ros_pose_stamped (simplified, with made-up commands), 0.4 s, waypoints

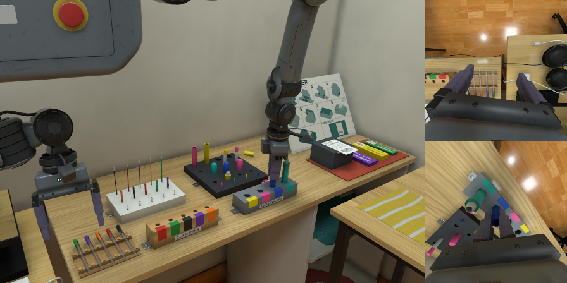R 139 -606 89, 0 0 -100, -93 35 0, 18. L -11 -13 170, -24 -6 -97, 4 100 -7, 94. Base. Camera -661 -22 624, 83 -38 -40, -41 -91 2
right_pose: {position: {x: 0.1394, y: -0.6060, z: 0.0893}, orientation: {x: -0.568, y: 0.823, z: -0.001, w: 0.002}}
right_gripper: {position: 0.0178}
left_pose: {position: {x: -0.0113, y: -0.0127, z: 0.1701}, orientation: {x: -0.025, y: -0.992, z: 0.032, w: 0.118}}
left_gripper: {position: 0.0940}
base: {forward: 0.0000, left: 0.0000, turn_left: 0.000}

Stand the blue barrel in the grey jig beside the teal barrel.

right_pose: {position: {x: 0.1394, y: -0.6061, z: 0.0892}, orientation: {x: -0.568, y: 0.823, z: -0.001, w: 0.002}}
right_gripper: {position: 0.0298}
base: {forward: -0.0001, left: 0.0000, turn_left: 0.000}
